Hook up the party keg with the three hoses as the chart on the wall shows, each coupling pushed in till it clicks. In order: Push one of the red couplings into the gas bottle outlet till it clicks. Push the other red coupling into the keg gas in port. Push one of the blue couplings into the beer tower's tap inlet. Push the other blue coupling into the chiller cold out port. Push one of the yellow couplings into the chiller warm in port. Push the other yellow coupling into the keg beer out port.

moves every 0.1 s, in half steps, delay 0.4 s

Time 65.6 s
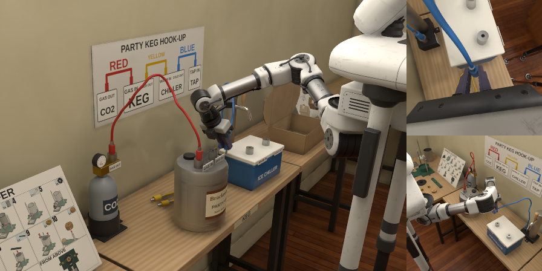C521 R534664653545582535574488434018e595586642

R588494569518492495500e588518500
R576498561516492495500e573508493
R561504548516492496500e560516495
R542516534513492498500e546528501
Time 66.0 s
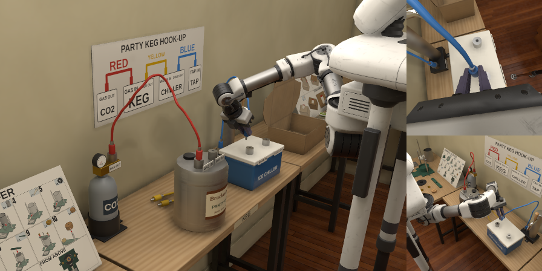C521 R553658669545574550579494438018e614582641

R523518520511494499500
hold
R500502500
hold
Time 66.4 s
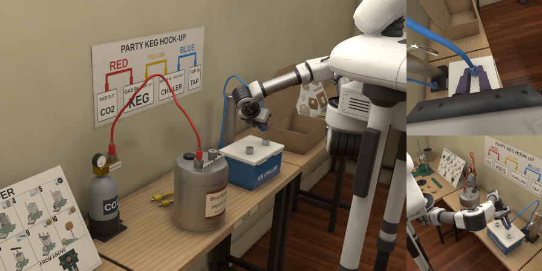C521 R568658680543567560582499442018e627586640

hold
hold
R502508501
R503518503
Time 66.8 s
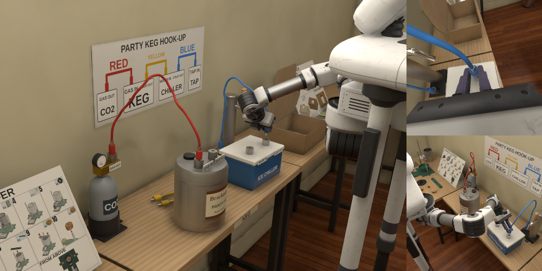C521 R569660682543565563583500444018e628587640

R503524503
R502524501
R500526500
R500526500
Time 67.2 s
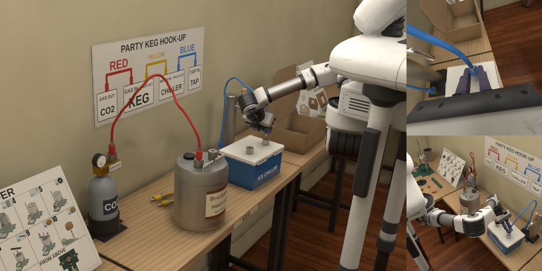C521 R570662682543565563583500444018e628588641

R500528500
R500530500
hold
hold
